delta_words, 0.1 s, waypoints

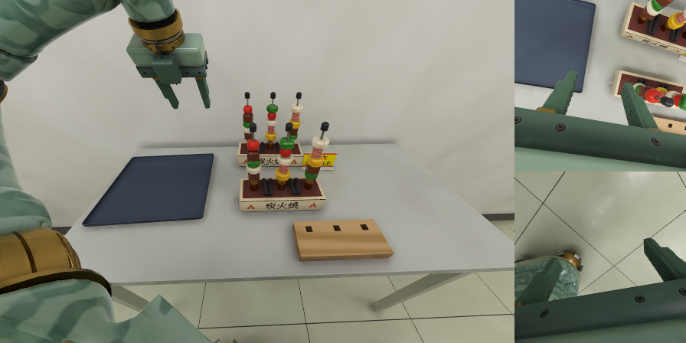R 505 679 -76, 0 100 0, 87 0 -50, 110. L -147 137 383, -2 92 39, 100 0 4, 60. Base. Head 30 42. Camera 1277, 0 67 74, 100 0 0

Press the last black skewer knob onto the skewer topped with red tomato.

done
